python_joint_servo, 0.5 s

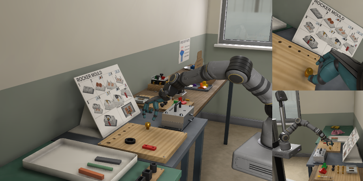R joints -59 49 -62 94 83 39 -34, 589 178 57, 0 28 -96, 100 2 0, 24, tips 13 14 105, 13 64 105, 5 37 63. Torso joints 493. Base. Camera -260 1368 557, 60 -76 -25, -78 -62 2
arm.servo_j([-1.028, 0.849, -1.084, 1.632, 1.450, 0.678, -0.588])
arm.gripper.move(0.024)
arm.move_thumb(0.013, 0.014, 0.105)
arm.move_index(0.013, 0.064, 0.105)
arm.move_middle(0.005, 0.037, 0.063)
torso.move(0.493)
base.move(0.000, 0.000, 0.000)

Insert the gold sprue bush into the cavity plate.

arm.servo_j([-1.014, 0.874, -1.040, 1.634, 1.495, 0.643, -0.622])
arm.move_index(0.013, 0.065, 0.105)
